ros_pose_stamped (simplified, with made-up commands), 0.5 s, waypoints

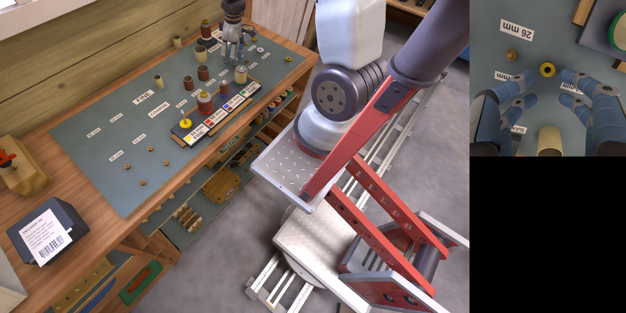R 741 -118 874, 0 0 -100, -33 94 0, 31, tips 18 -24 147, 18 23 147, -18 23 146, -18 -23 147. Base. Camera 228 465 1444, 32 -38 -87, -75 -66 1
pose: {position: {x: 0.7411, y: -0.1184, z: 0.8737}, orientation: {x: -0.168, y: 0.986, z: 0.001, w: 0.001}}
gripper: {position: 0.0310}
thumb: {thumb_x: 0.0179, thumb_y: -0.0236, thumb_z: 0.1466}
index: {index_x: 0.0184, index_y: 0.0234, index_z: 0.1467}
middle: {middle_x: -0.0184, middle_y: 0.0233, middle_z: 0.1464}
ring: {ring_x: -0.0184, ring_y: -0.0230, ring_z: 0.1468}
base: {forward: 0.0000, left: 0.0000, turn_left: 0.000}

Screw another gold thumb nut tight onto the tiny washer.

pose: {position: {x: 0.7410, y: -0.1184, z: 0.8487}, orientation: {x: -0.168, y: 0.986, z: 0.001, w: 0.001}}
gripper: {position: 0.0313}
thumb: {thumb_x: 0.0179, thumb_y: -0.0234, thumb_z: 0.1465}
index: {index_x: 0.0184, index_y: 0.0236, index_z: 0.1459}
middle: {middle_x: -0.0184, middle_y: 0.0231, middle_z: 0.1471}
ring: {ring_x: -0.0184, ring_y: -0.0233, ring_z: 0.1469}
